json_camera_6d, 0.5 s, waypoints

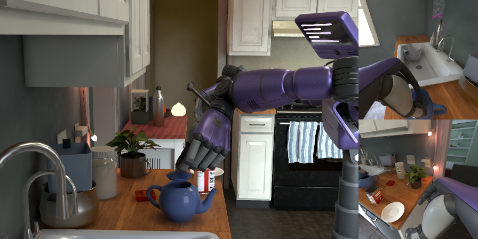R 163 16 2192, 11 88 -45, -98 3 -18, 62, tips 26 21 217, 26 143 220, 11 76 130, -17 70 116, -37 68 104. L -3 169 1517, -56 82 13, -5 -19 98, 3, tips 29 -60 196, 31 -100 198, 12 -79 110, -18 -74 98, -39 -73 89. Camera 608, 1 -98 -18
{"right": {"position": [0.163, 0.016, 2.192], "rotation": [0.148, -0.466, -0.872, -0.983, 0.029, -0.183], "gripper": 0.062, "thumb": [0.026, 0.021, 0.217], "index": [0.026, 0.143, 0.220], "middle": [0.011, 0.076, 0.130], "ring": [-0.017, 0.070, 0.116], "little": [-0.037, 0.068, 0.104]}, "left": {"position": [-0.003, 0.169, 1.517], "rotation": [-0.826, -0.544, -0.147, -0.052, -0.186, 0.981], "gripper": 0.003, "thumb": [0.029, -0.060, 0.196], "index": [0.031, -0.100, 0.198], "middle": [0.012, -0.079, 0.110], "ring": [-0.018, -0.074, 0.098], "little": [-0.039, -0.073, 0.089]}}

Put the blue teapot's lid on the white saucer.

{"right": {"position": [0.163, 0.017, 2.193], "rotation": [0.148, -0.466, -0.872, -0.983, 0.029, -0.183], "gripper": 0.062, "thumb": [0.026, 0.020, 0.218], "index": [0.026, 0.143, 0.220], "middle": [0.010, 0.076, 0.130], "ring": [-0.017, 0.071, 0.116], "little": [-0.037, 0.069, 0.103]}, "left": {"position": [0.004, 0.138, 1.538], "rotation": [-0.826, -0.558, -0.083, 0.022, -0.179, 0.984], "gripper": 0.000, "thumb": [0.030, -0.068, 0.193], "index": [0.032, -0.093, 0.194], "middle": [0.012, -0.079, 0.110], "ring": [-0.018, -0.075, 0.098], "little": [-0.038, -0.073, 0.089]}}
